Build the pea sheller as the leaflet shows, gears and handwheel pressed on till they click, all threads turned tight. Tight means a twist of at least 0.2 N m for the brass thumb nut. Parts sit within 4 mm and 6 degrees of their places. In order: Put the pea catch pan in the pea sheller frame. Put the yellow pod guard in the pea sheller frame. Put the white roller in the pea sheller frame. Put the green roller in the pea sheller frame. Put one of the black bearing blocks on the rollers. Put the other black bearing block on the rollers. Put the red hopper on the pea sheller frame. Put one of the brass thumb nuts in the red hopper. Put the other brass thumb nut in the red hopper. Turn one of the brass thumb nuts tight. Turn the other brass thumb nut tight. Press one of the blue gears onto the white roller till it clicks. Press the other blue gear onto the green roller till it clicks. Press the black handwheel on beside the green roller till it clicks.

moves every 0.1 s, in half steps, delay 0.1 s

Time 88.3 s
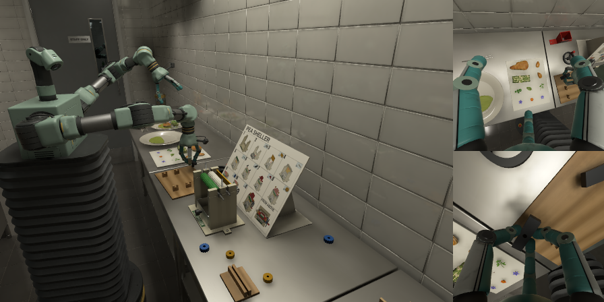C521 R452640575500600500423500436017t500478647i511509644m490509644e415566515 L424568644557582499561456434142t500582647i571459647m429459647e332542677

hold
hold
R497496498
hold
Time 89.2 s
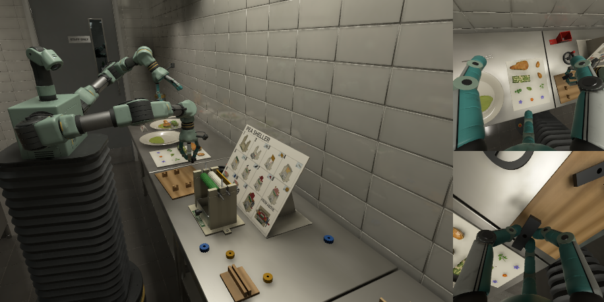C521 R452635574500600500423500436017t500478647i511509644m490509645e415563514 L424568645557582499561456434142t500582647i571459647m429459647e332542677

R496424442506524489500
R496420425507526488500
R495430416507526488500
R496456419507524488500
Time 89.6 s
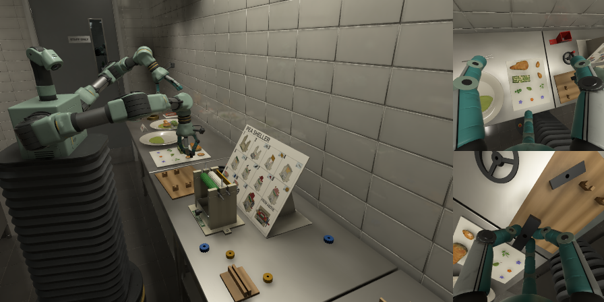C521 R452624566506600502416507447017t500478647i511509644m491509644e416554502 L424568644557582499561456434142t500582647i571459647m429459647e332542677

R495480426506520492500
R498498446505516494500
R498506463502510497500
hold
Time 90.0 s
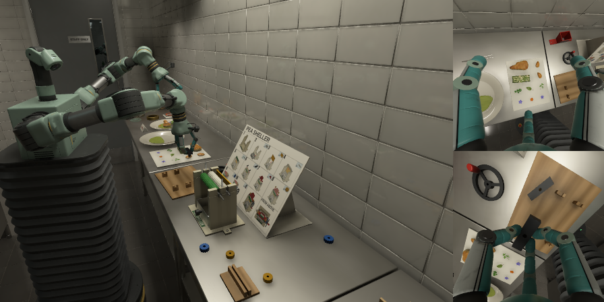C521 R452619553513599505410514459017t500478647i511509644m491509644e416550486 L424568644557582499561456434142t500582647i571459647m429459647e332542677

hold
hold
hold
R498498496
hold
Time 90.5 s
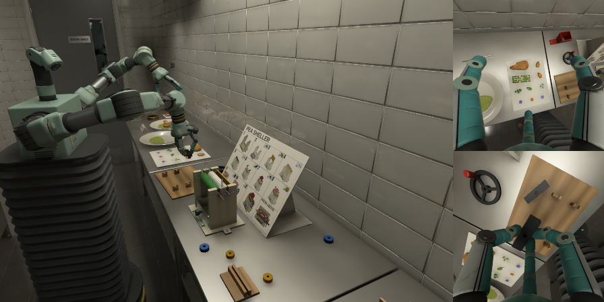C521 R452619552514599505409515460017t500478647i511509644m491509644e416550484 L424568645557582499561456434142t500582647i571459647m429459647e332542678

B507496500
B518489500
B530482500
B538478499
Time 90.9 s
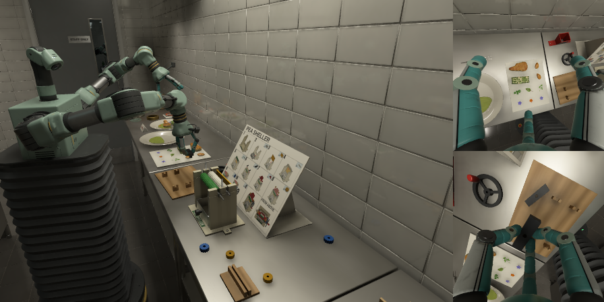C521 R455618550514599505410515460017t500478647i511509644m491509644e419550483 L427567643558582498561456434142t500582647i571459647m429459647e335542676

B541476499
B538478499
B530483499
B518490499
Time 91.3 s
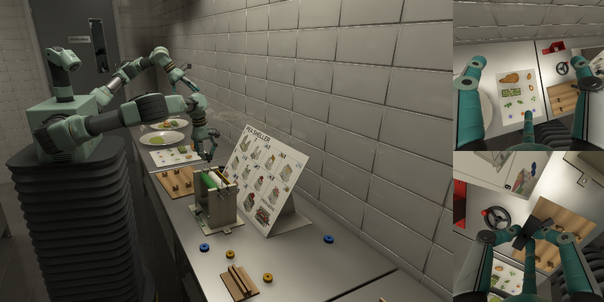C521 R476621542513599505409514461017t500478647i511509644m491509644e437550476 L449568635556583499562457434142t500582647i571459647m429459647e353541669

R481488506500500497500
hold
hold
hold
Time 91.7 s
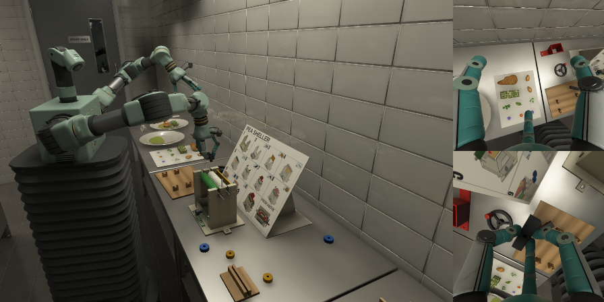C521 R476619542514599505409515461017t500478647i511509644m491509644e441549474 L448567635558582499561456434142t500582647i571459647m429459647e357542668

hold
Rm505491496
hold
hold
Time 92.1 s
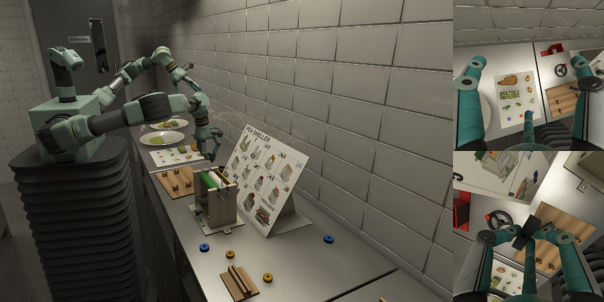C521 R478620541513599505409514461017t500478647i510509644m491509644e441550474 L451568634557582498561457434142t500582647i571459647m429459647e358542668

hold
hold
hold
hold
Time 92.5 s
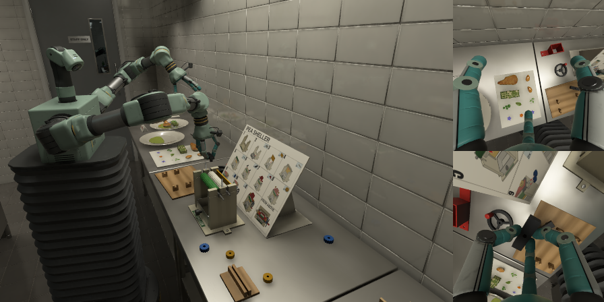C521 R477619542514599505409515461017t500478647i510509644m491509644e441550474 L449567635557582498561456434142t500582647i571459647m429459647e358542668

R497484490500508500500
R494464481502520501500
R492436457500538503500
R497420430502554504500
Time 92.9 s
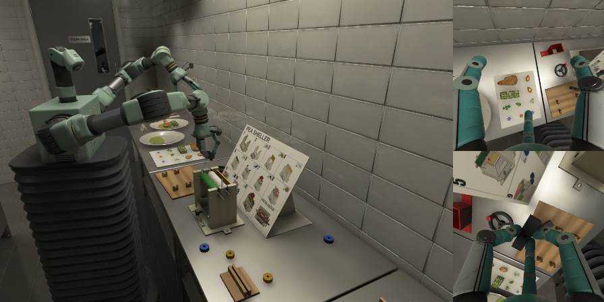C521 R477616540514599504407515467017t500478647i510509644m491509644e441548473 L450568635557582498561456434142t500582647i571459647m429459647e358542668

R506412399501566506500
R515416376501574506500
R525428361499576504500
R528440353500578503500
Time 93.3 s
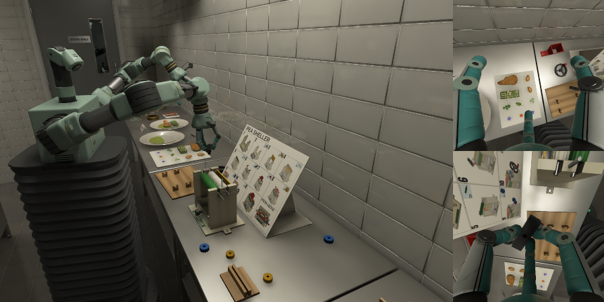C521 R479602522512599500401512507017t500478647i510509644m491509644e437540463 L450568635557582498561456434142t500582647i571459647m429459647e358542668

R531456348499576502500
R533470347499576502500
R535488346497576500500
R536504349497576498500
